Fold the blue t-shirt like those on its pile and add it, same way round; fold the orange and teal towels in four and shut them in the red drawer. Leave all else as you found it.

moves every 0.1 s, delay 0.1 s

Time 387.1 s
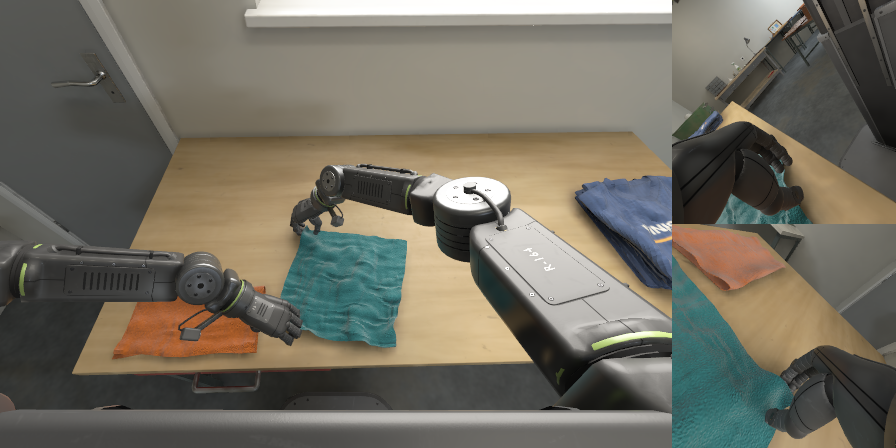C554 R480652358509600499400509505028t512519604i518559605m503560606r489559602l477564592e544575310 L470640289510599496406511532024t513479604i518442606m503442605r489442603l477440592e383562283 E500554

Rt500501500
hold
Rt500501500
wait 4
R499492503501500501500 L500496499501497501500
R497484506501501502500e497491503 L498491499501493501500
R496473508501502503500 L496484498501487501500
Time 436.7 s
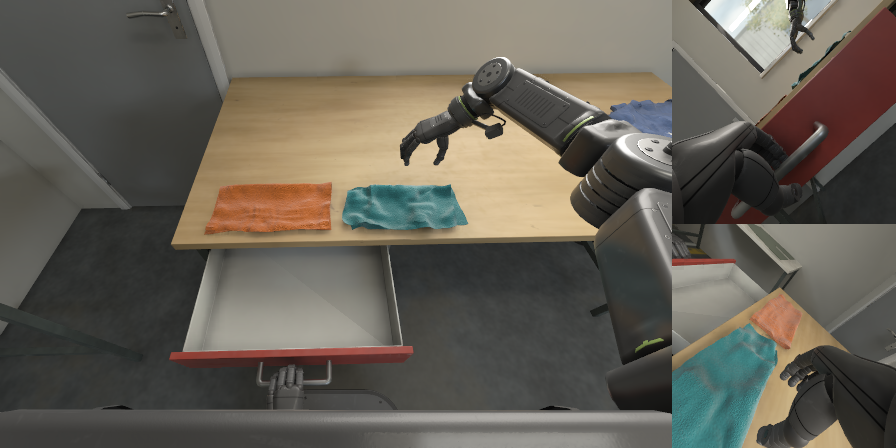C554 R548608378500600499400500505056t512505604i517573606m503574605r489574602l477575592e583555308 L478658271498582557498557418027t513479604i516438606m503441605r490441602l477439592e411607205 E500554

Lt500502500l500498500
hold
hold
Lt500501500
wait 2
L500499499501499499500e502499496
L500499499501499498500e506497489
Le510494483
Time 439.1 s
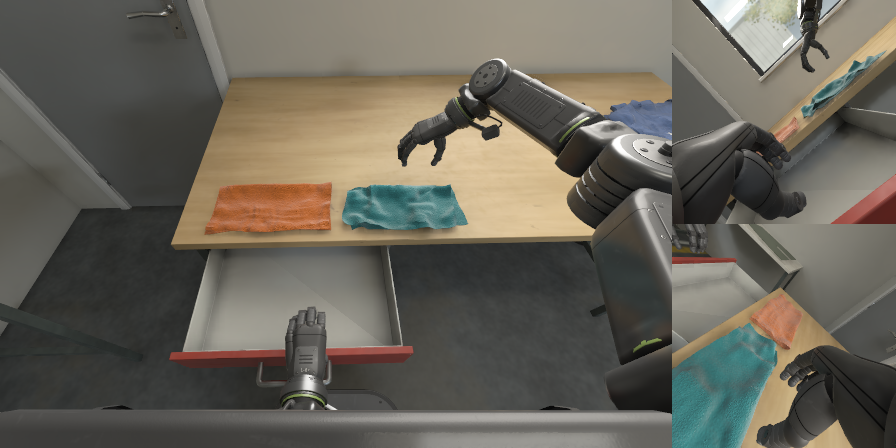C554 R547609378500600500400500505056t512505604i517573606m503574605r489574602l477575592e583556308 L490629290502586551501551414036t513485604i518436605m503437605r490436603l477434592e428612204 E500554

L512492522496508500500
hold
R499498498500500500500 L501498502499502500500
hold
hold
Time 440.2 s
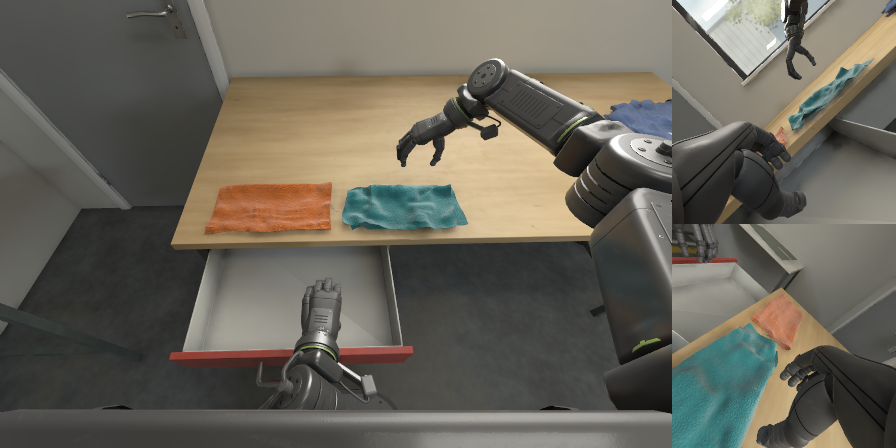C554 R546609378500600500400500504056t512505604i517573606m503574605r489574602l477575592e582556308 L496627300505589545492546411036t513485604i518436605m503437605r490436603l477434592e432619215 E500554

hold
hold
R499500499 L507495515497506501500t500501500i500499500m500499500r500499500l500499500
R498501499 L515490531493512501500t500507500i500494500m500493500r500493500l500494500
R497502499500499500500 L521485544491517502500t500510500i500490500m500490500r500490500l500491499
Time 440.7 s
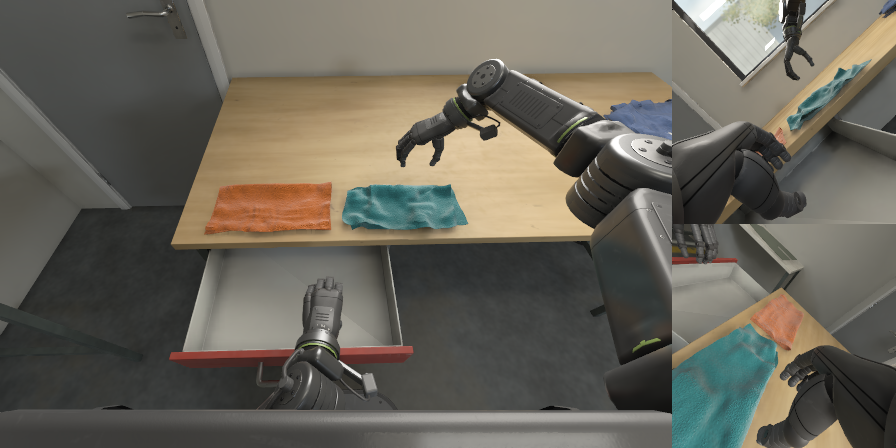C554 R546609378500600500400500504056t512505604i517573606m503574605r489574602l477575592e582556308 L497626302506590544490544411037t513485604i518436605m503436605r490436603l477433592e433619216 E500554

R497502499 L524483548490519502500e521513574
R497502499 L526482547490520502500e521507578
R496502498 L526481545490520502500
R496502498 L524483540491521503500
R496502498500499500500 L522485534493521503500e505490569
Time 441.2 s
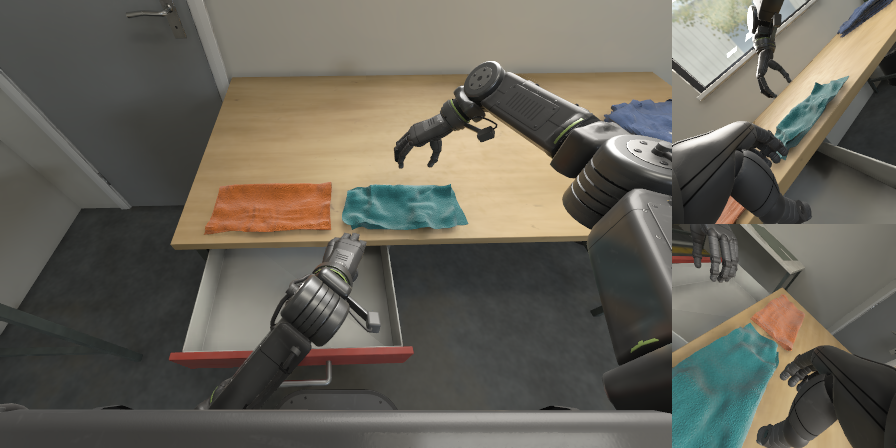C554 R545610378500600500400500503056t512505604i517573606m503574605r489574602l477575592e582556308 L507621319512595528466531411056t513495604i518426605m503427605r490426603l477425591e441624243 E500554

R497502498 L519486529494522503500e495484567
R497502498 L517487527496522504500e488480566
R497503498 L516488525496522504500e486475564
R496503498 L517489524497522504500e486472561
R496503498500499500500 L517489524496522504500e487468558
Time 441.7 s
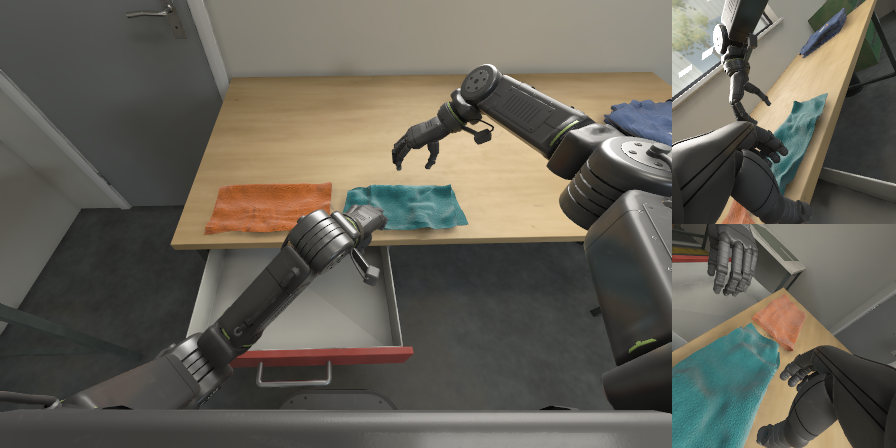C554 R544612377500600500400500502056t512505604i517573606m503574605r489574602l477575592e581557308 L516616331513598517439522424056t513495604i518426605m503427605r490426603l477425591e441618269 E500554

R496503498 L516490523496522503500e489465554
R497504498 L515491522496522503500e492463550
R496504498 L515492520496522503500e494462545
R496504498 L514493519497521504500e497462542
R496503498 L515495518497521504500e501461538
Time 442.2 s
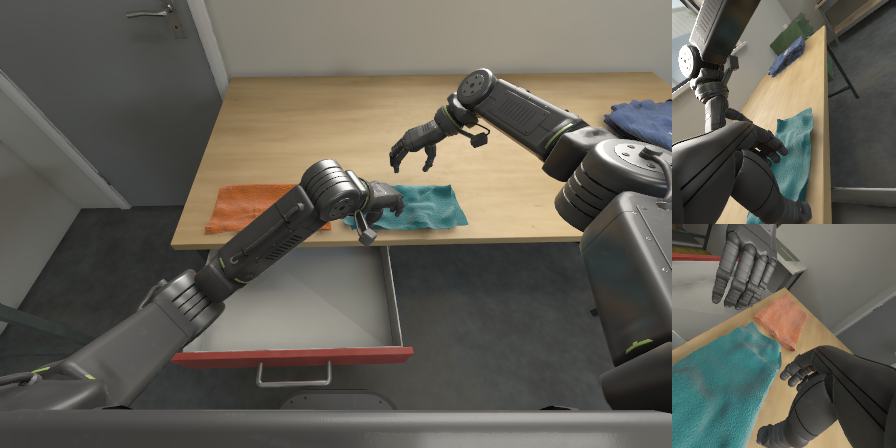C554 R543614377500600500400500501056t512505604i517573606m503574605r489574602l477575592e580558308 L523613339512599508418514445056t513495604i518426605m503427605r490426603l477425591e438605290 E500554

R496504498 L516497519498521504500e506461535
R496505498501499501500 L518499520498522503500e512461531
R496507498 L519502521499522503500e518463527
R496508498 L520504521499522503500e525468521
R496508497500500500500 L519507519500521503500
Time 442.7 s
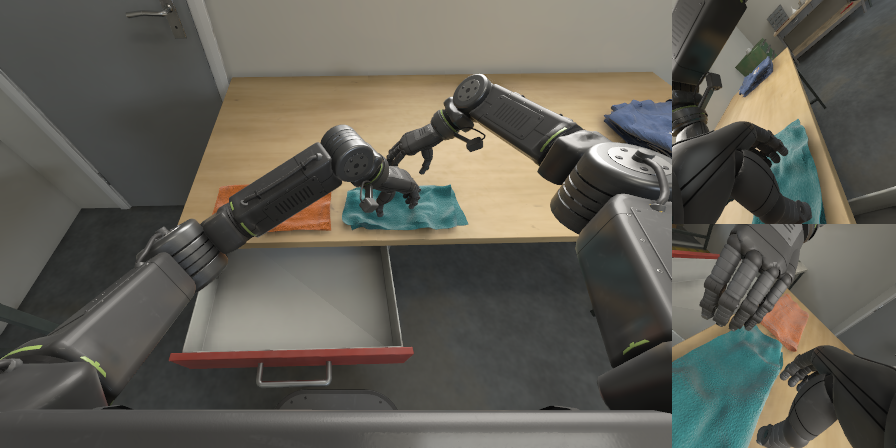C554 R541616377499600500400499501056t512505604i517573606m503574605r489574602l477575592e580559308 L530612347507600502404508472056t513495604i518426605m503427605r490426603l477425591e441589304 E500554

R496508497 L518508516500521503500
R497506498 L515509512500518503500
R497505498 L511508508500515502500e526483506
L506505504
hold
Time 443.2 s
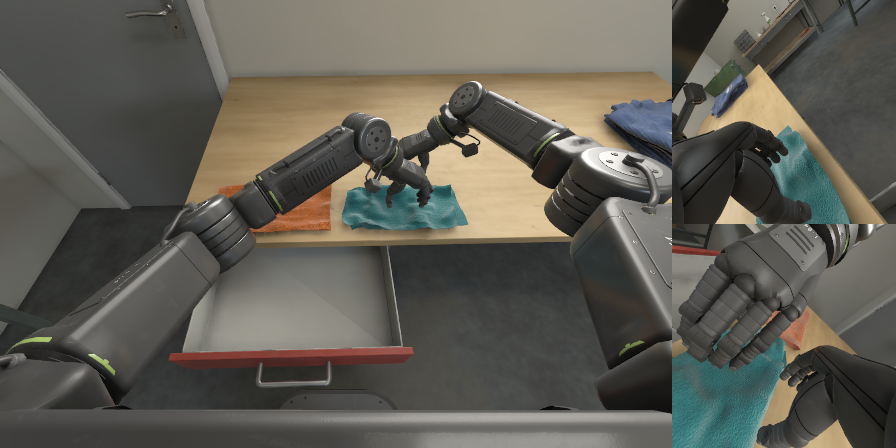C554 R540619377499600500400499501056t512505604i517573606m503574605r489574602l477575592e578561308 L536616353504600500400504498056t513495604i518426605m503427605r490426603l477425591e453581308 E500554

hold
hold
L499499499501500500500
hold
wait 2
L498499498
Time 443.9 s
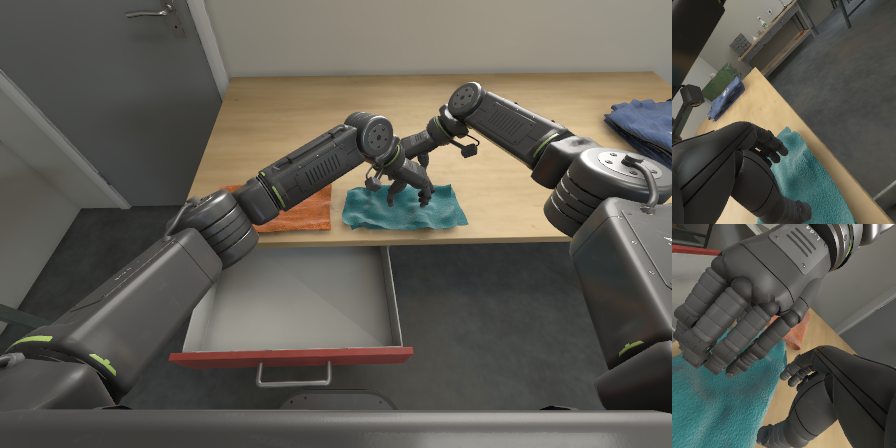C554 R540619377499600500400499501056t512505604i517573606m503574605r489574602l477575592e578561308 L537616353504600501400504500056t513495604i518426605m503427605r490426603l477425591e454579309 E500554

hold
hold
hold
R499501497 L501504499
R499505496 L503509500499501501500e508496500
R499511495 L504517500499501502500e511494501
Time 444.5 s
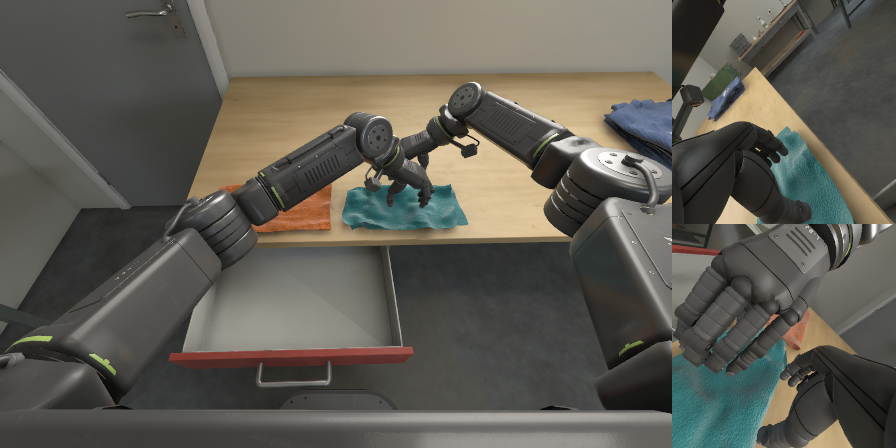C554 R540619377499600500400499501056t512505604i517573606m503574605r489574602l477575592e578561308 L537616353504600501400504500056t513495604i518426605m503427605r490426603l477425591e454579309 E500554

R498517495500501501500 L505523500499501502500e513493501
R498521495 L504527500500501502500e513495500
R498523496 L502529499e510498499
R499521496500500500500 L500525499e508500498
R499517497 L499520499e506501498
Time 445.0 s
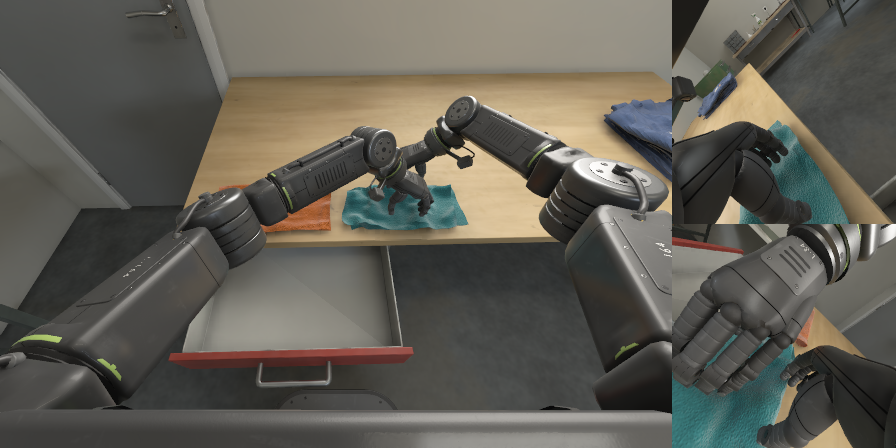C554 R540626376498600500400498502056t512505604i517573606m503574605r489574602l477575592e578565308 L539626353501600500400501501056t513495604i518426605m503427605r490426603l477425591e458578309 E500554

R499510497 L499512499e505500499
hold
R499501498
hold
hold
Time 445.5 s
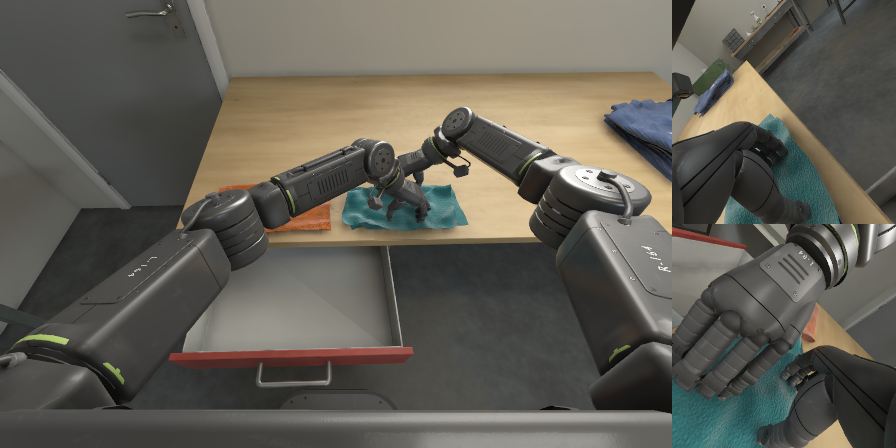C554 R540631375498600500400498501056t512505604i517573606m503574605r489574602l477575592e576567308 L539631353501600500400501501056t513495604i518426605m503427605r490426603l477425591e459578308 E500554

hold
L499500498
R499500498 L499501498
R499501498 L499503498
R499502498 L499504499
L499505499
R499501498 L499505499
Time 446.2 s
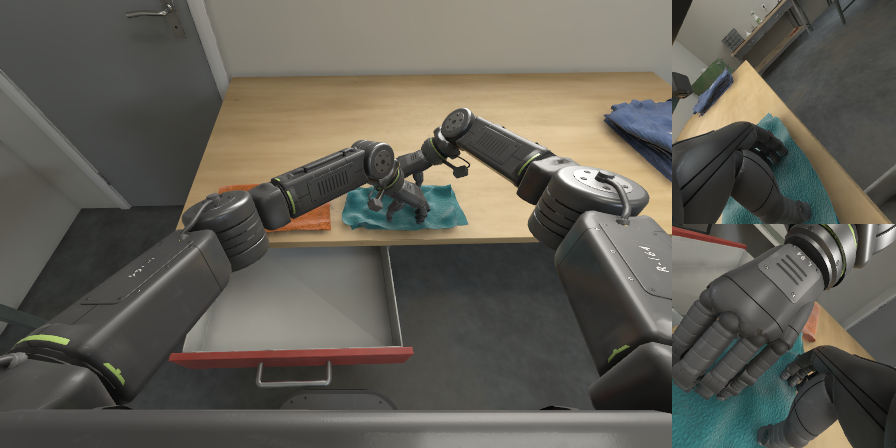C554 R540632375498600500400498501056t512505604i517573606m503574605r489574602l477575592e576568308 L539632353501600500400501501056t513495604i518426605m503427605r490426603l477425591e459578308 E500554

R499501498 L499504499
R499502499 L499505499
R499503499 L499504499
hold
Lm501499500
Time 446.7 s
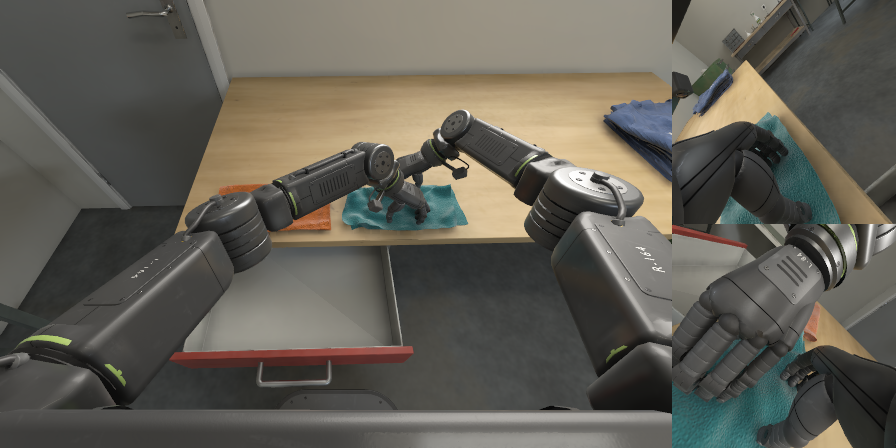C554 R540633376498600500400498501056t512505604i517573606m503574605r489574602l477575592e575568308 L539633354501600500400501501056t513496604i518427605m503427605r490426603l477425591e460578308 E500554

R500501499 L498503499t500499501m501498500
R500502499
hold
R500502499
Rm501499500 Li499500500
Lt500497500i500502500m500501500r500504500l500504501
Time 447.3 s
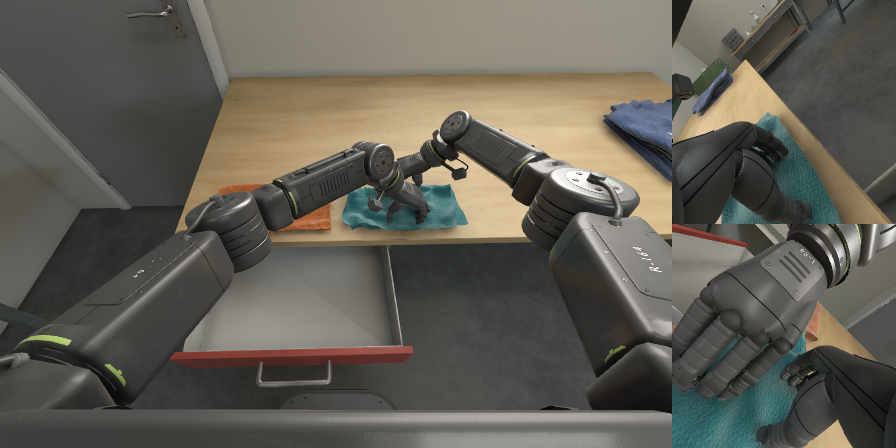C554 R540633376498600500400498501056t512505604i517573606m503574605r489574602l477575592e575569309 L539633354501600500400501501056t513495605i518426605m504426605r490426603l477425591e461578309 E500554

Lt500492500i500505500m500503500r500505500l500505501
Lt501485499i500508500m500504500
Lm500504500r500503500
Rt500499501 Lt501490499m500504500r500504500l500503500
Li500505500m500505500r500506500l500506500
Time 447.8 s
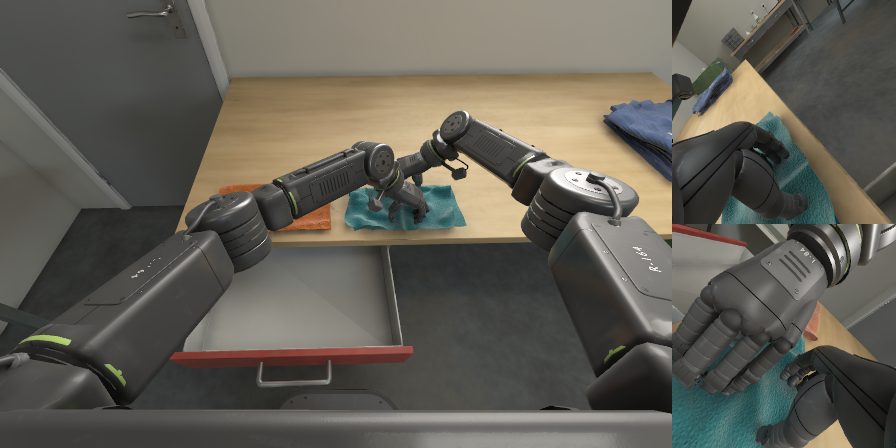C554 R540633376499600500400499501056t513505604i517573606m504574605r489574602l477575592e575569309 L539633354501600500400501501042t513486604i518431605m504430605r490432603l477430592e461578309 E500554

Rm500499501 Lt500498500r500506500l500507500
R500503498t500499500m499500501 Lt500499500m500504500r500505500
Rm499499500r500498500l500499500 Li500504500r500504500l500503500
Rt500507500i500496500m500497500r500494500l500495500 Lt499500500l500502500
Rt501515499i500492500m500495499l500495500 Lm499502500r500502500l500502500
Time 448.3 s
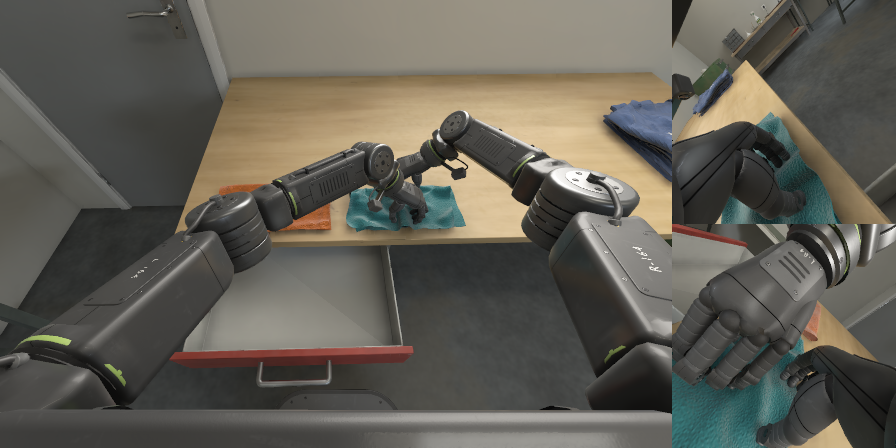C554 R540633376499600500400499501055t513505605i517573606m503573605r489573602l477574592e575568309 L539633354501600500400501501037t513484604i518434606m504435605r490439603l477438592e461578309 E500554

Rt501517498i500491499m500495499l500496500 Lr500502500
Rt501512499m500495500r500496500l500496500
Ri500495499m500494500r500492500l500493500 Lm500501500l500501500
Rt500502500i500497500r500492500l500492500
Rt500501500m500496500r500493500l500494500
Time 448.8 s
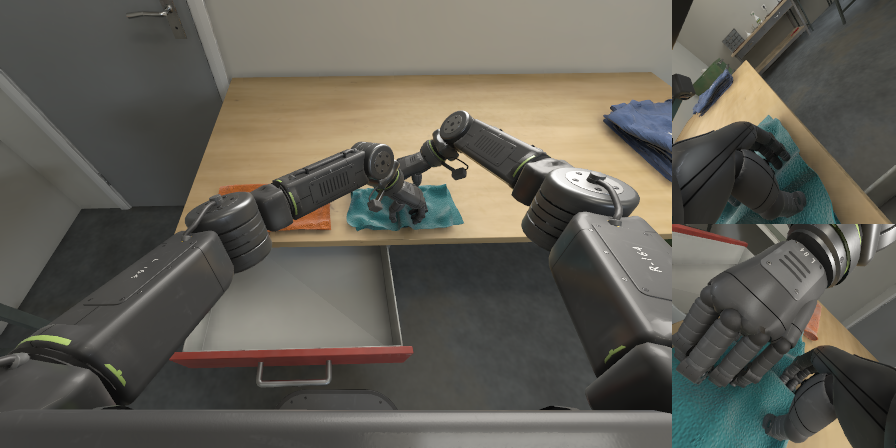C554 R540633376499600500400499501035t513517604i517563605m503565605r489564603l477565592e574568309 L539633354501600500400501501036t513485604i517435605m503437605r490441603l477439592e460578309 E500554

Rm500497500l500496500 Lr500501500
Rt500501500r500497500l500497500
Ri500499500m500498500 Lt500499500i500503500
Rt501511498i500494499m500496499r500498500 Lt501490499i500508499m500503500
R499502499t502524494i500488498m500493499l500499500 Lt502477494i500514497m500506498l499501500
Rt504534487i500482495m500490497r500498500l500499500 Lt503466487i500520494m500510497r500501500
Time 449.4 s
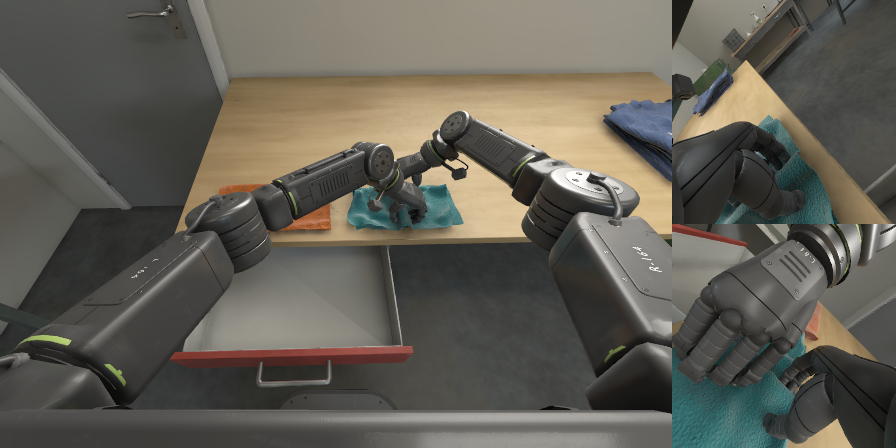C554 R540633376499600500400499501026t513520603i517559604m503560604r489557602l477559592e575568309 L539633354501600500400501501030t513481604i517438605m503439605r490442603l477440592e460578309 E500554

Rt503528488i500484495m500490498r500497500l500496500 Lt503470487i500518495m500510497r500503500l500504500
R500501498t502517492i499487496m500491498r500495500l500495500 L499502498t502482491i499513496m500508498r500505500l500505500
R500502498t502515493i499486496m500491499r500495500l500494500 L499503498500500500500t502485493i499514496m501507499r500505500l500506500
Rt502516492i499485495m501491498r500496500l500495500 Lt502484492i499515496m501507499r500505500l500505500
Rt502517490i500483494m501491497r500496500l500496500 Lt503482491i500516495m501508498l500504500
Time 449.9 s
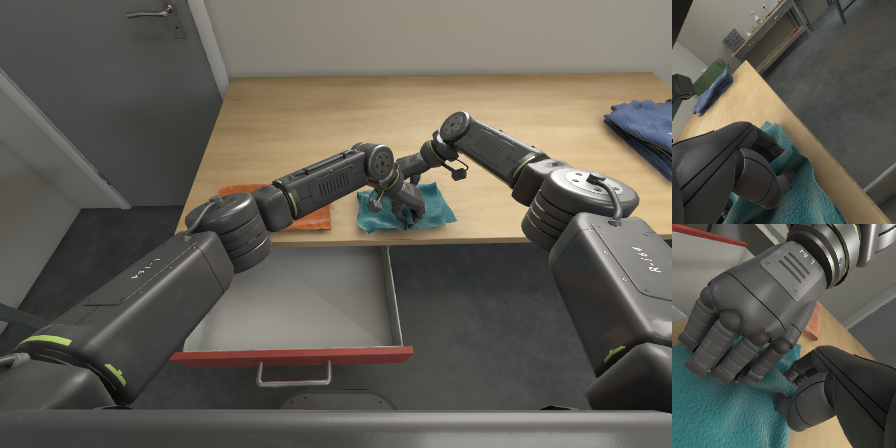C554 R540633376498600500400498501000t514539599i517551604m503551604r490551602l477553592e575569308 L539633354501600500400501501002t514462599i517448603m503447603r490447603l477445592e460579308 E500554

Rt502518490i500482494m501491497r500497500l500496500 Lt503481490i500516494m500508498r500504499l500504499
Rt502519490i499482493m500491497r500497500 Lt503480489i500517493m500509497r500504499l500504499
Rt502520489i498482493m500491497l500497500
R500504498i498481492m500490496r500497500 Lt502479489
Rt502521488l501498500 Li498518494r500503500
